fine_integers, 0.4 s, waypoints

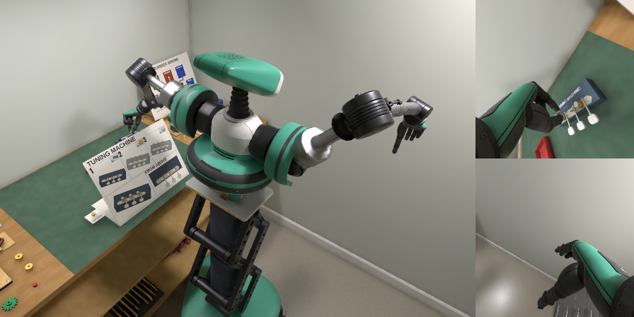R 392 -450 418, 0 0 -100, 100 0 0, 96, tips 15 -12 123, 21 106 124, 4 106 125, -13 107 122, -28 104 102. L 104 768 85, -44 -3 -90, 7 -100 0, 2, tips 16 -34 125, 16 -56 126, 6 -45 64, -10 -42 58, -22 -41 52. Base. Camera -755 -535 1092, 64 45 -62, 60 -80 5
39151,-44984,41845,-22189,-22200,38,9600,1493,-1203,12306,2111,10564,12424,394,10632,12532,-1255,10668,12163,-2815,10435,10223,10435,76769,8533,30488,1009,-7003,172,1563,-3384,12461,1616,-5634,12621,621,-4478,6426,-1020,-4226,5764,-2168,-4096,5231,0,0,0

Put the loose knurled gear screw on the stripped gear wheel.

39094,-45020,41846,-22189,-22200,27,9600,1492,-1200,12307,2112,10562,12425,393,10631,12533,-1256,10666,12164,-2816,10434,10224,-1022,76491,8189,31285,2035,-824,0,1684,-4199,12249,1729,-4837,12377,618,-4481,6419,-1048,-4167,5745,-2124,-4044,5245,10,-2,-4
